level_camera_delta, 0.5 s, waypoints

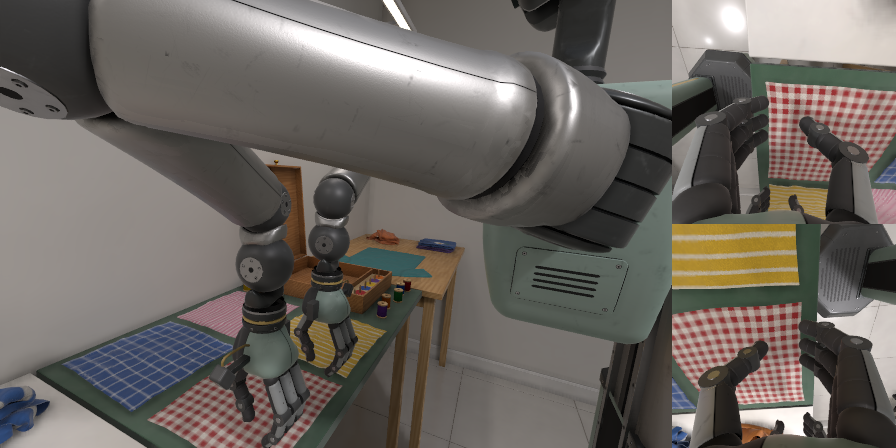R -6 363 588, 0 100 -1, 89 0 -46, 35, tips 0 -28 145, 23 25 147, 0 25 147, -23 25 147. L -86 361 423, 1 100 0, -89 1 46, 36, tips 0 28 145, 23 -26 147, 0 -26 147, -23 -26 147. Base. Camera 437, 1 16 99, 100 -5 0

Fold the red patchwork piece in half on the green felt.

R501525501500500500501t500500500i500500500m500500500r500500500 L502523501500500500500t500500500i500500500m500500500r500500500 B500500500
